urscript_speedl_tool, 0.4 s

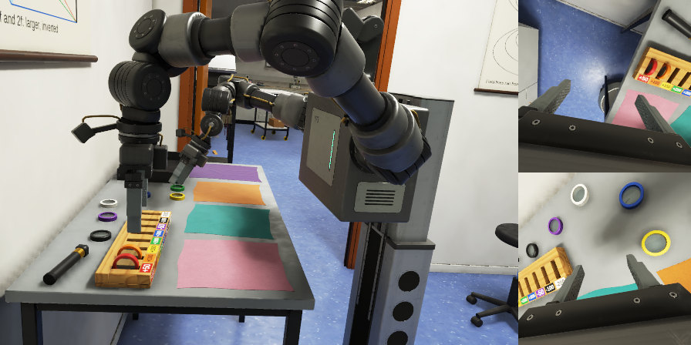R -231 372 1280, -47 87 -17, 13 27 95, 73. L -182 251 659, 0 100 0, -18 0 98, 110. Base. Camera 464, 2 25 97, 100 -9 0

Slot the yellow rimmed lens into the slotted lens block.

speedl(in_tool([0.020, 0.148, -0.020, 0.00, 0.34, -0.55]), a=5) # right
rq_move(86) # right
speedl(in_tool([0.000, 0.000, 0.000, 0.00, 0.00, 0.00]), a=5) # left
rq_move(0) # left
set_base([0.000, 0.000, 0.000])
